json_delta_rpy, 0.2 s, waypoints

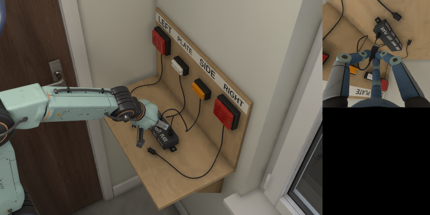R 459 101 184, 55 23 -80, -41 91 -1, 5, tips 0 -22 145, 7 1 147, -2 2 146. Base. Camera 108 -615 1109, 31 60 -73, 89 -46 0

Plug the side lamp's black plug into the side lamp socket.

{"arm": {"position": {"x": 12.2, "y": 30.2, "z": 10.2}, "rotation": {"roll": 5.9, "pitch": -6.8, "yaw": -3.6}, "grip": 0.28, "thumb": {"thumb_x": 0.0, "thumb_y": 30.5, "thumb_z": -18.0}, "index": {"index_x": -40.5, "index_y": -20.5, "index_z": -43.5}, "middle": {"middle_x": 36.5, "middle_y": -21.5, "middle_z": -41.0}}}
